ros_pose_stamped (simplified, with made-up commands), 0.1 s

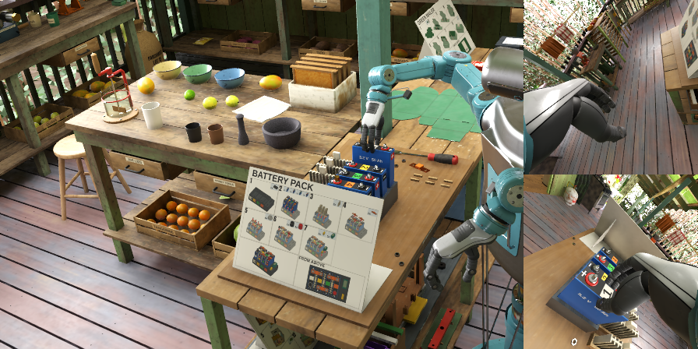R 393 -361 1063, 5 8 -100, 63 77 10, 30, tips 16 23 125, 22 68 125, 4 68 125. L 450 430 1195, 0 0 -100, -100 -1 0, 43, tips 15 -18 125, 21 -76 126, 5 -76 126. Base. Camera 826 1328 2036, -4 -86 -51, -99 12 -12
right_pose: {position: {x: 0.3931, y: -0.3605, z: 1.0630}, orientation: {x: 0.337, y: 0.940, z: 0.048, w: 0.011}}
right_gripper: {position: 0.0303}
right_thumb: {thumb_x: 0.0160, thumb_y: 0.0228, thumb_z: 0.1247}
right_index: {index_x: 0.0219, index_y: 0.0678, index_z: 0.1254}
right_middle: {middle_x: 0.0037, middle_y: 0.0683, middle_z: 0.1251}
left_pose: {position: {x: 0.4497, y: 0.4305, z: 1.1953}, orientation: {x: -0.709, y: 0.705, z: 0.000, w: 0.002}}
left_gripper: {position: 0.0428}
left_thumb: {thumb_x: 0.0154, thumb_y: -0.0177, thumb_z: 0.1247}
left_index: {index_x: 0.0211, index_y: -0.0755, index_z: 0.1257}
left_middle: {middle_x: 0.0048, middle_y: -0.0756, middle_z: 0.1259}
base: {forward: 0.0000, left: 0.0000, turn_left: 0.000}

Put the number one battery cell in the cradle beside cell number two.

right_pose: {position: {x: 0.3985, y: -0.3524, z: 1.0603}, orientation: {x: 0.338, y: 0.941, z: 0.015, w: 0.000}}
right_gripper: {position: 0.0153}
right_thumb: {thumb_x: 0.0179, thumb_y: 0.0507, thumb_z: 0.1157}
right_index: {index_x: 0.0207, index_y: 0.0502, index_z: 0.1195}
right_middle: {middle_x: 0.0043, middle_y: 0.0588, middle_z: 0.1220}
left_pose: {position: {x: 0.4491, y: 0.4313, z: 1.1953}, orientation: {x: -0.709, y: 0.705, z: 0.000, w: 0.002}}
left_thumb: {thumb_x: 0.0153, thumb_y: -0.0179, thumb_z: 0.1248}
left_index: {index_x: 0.0210, index_y: -0.0756, index_z: 0.1256}
base: {forward: -0.0001, left: 0.0000, turn_left: 0.000}
